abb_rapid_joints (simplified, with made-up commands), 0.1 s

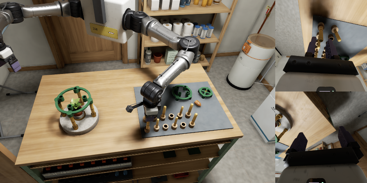R joints 100 36 -90 77 96 -97 42, 619 -234 281, 0 0 -100, 0 -100 0, 94. L joints 94 69 -101 88 92 -82 -40, 519 497 144, 0 0 -100, -86 -52 0, 30. Torso joints 359. Base. Camera 1030 642 882, -63 -26 -73, -40 92 2
T_ROB_R: MoveAbsJ [99.6,35.5,-90.1,77.0,96.4,-97.0,41.9], v10, fine, tool0;
T_ROB_R: g_MoveTo 94.0;
T_ROB_L: MoveAbsJ [93.6,68.8,-101.4,88.0,91.5,-82.0,-39.8], v10, fine, tool0;
T_ROB_L: g_MoveTo 30.3;
Set_torso [359.1];
Set_base [0.0,0.0,0.0];

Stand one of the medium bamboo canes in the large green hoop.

T_ROB_L: MoveAbsJ [93.1,68.6,-101.5,87.9,91.4,-81.4,-39.7], v20, fine, tool0;
Set_base [-0.1,0.2,0.0];
